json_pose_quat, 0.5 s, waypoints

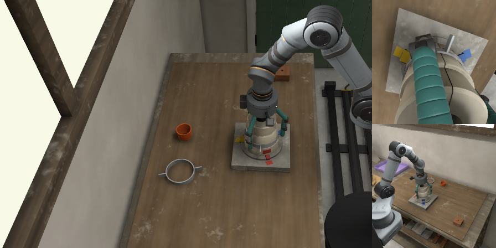R 506 25 93, 1 0 -100, -51 -86 0, 128. Base. Camera 493 1037 1290, 18 -65 -74, -98 -13 -12
{"arm": {"position": [0.506, 0.025, 0.093], "rotation": [0.000, 0.964, -0.266, 0.006], "gripper": 0.128}, "base": [0.000, 0.000, 0.000]}

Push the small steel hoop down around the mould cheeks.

{"arm": {"position": [0.513, 0.029, 0.213], "rotation": [-0.012, 0.961, -0.276, 0.019]}}
